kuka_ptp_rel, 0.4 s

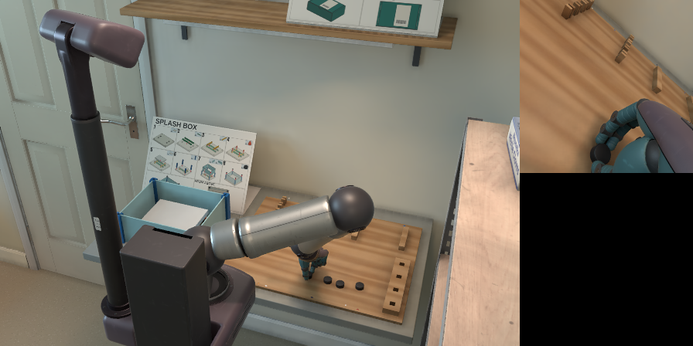R joints 71 70 44 119 -158 25 98, 455 -152 27, 0 0 -100, 100 -1 0, 19, tips 15 30 124, 24 63 125, 6 65 125, -10 40 59, -21 40 53. Torso joints 786. Base. Camera -816 -474 1202, 80 30 -53, 35 -94 -1

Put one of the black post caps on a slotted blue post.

PTP_REL {A1 0.97, A2 -7.28, A3 4.43, A4 3.43, A5 10.59, A6 -1.82, A7 -5.33}
GRIP(3.8)
SET_ring({ring_x -0.9, ring_y 0.8, ring_z -0.6})
SET_little({little_x -0.4, little_y 1.0, little_z -1.0})
SET_torso({t1 1.7})
